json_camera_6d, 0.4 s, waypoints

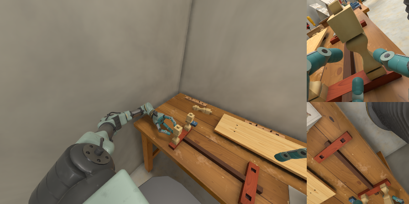R 328 183 186, 0 82 57, -92 -22 32, 142, tips 0 -82 147, 71 41 147, -71 41 147. L 113 171 622, 66 51 -54, -74 37 -56, 48, tips 0 32 146, 28 -16 147, -28 -16 147. Base. Head 45 35. Camera 583, 0 -82 -57
{"right": {"position": [0.328, 0.183, 0.186], "rotation": [-0.390, 0.526, -0.756, -0.921, -0.221, 0.322], "gripper": 0.142, "thumb": [0.000, -0.082, 0.147], "index": [0.071, 0.041, 0.147], "middle": [-0.071, 0.041, 0.147]}, "left": {"position": [0.113, 0.171, 0.622], "rotation": [0.084, -0.773, -0.629, -0.743, 0.372, -0.556], "gripper": 0.048, "thumb": [0.000, 0.032, 0.146], "index": [0.028, -0.016, 0.147], "middle": [-0.028, -0.016, 0.147]}, "base": [0.000, 0.000, 0.000], "head": [0.778, 0.605]}

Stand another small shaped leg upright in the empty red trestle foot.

{"right": {"position": [0.328, 0.183, 0.186], "rotation": [-0.390, 0.526, -0.756, -0.921, -0.222, 0.321], "gripper": 0.142, "thumb": [0.000, -0.082, 0.147], "index": [0.071, 0.041, 0.147], "middle": [-0.071, 0.041, 0.147]}, "left": {"position": [0.112, 0.161, 0.615], "rotation": [0.084, -0.773, -0.629, -0.743, 0.371, -0.556], "gripper": 0.048, "thumb": [0.000, 0.032, 0.146], "index": [0.027, -0.016, 0.146], "middle": [-0.028, -0.016, 0.147]}, "base": [0.000, 0.000, 0.000], "head": [0.778, 0.605]}
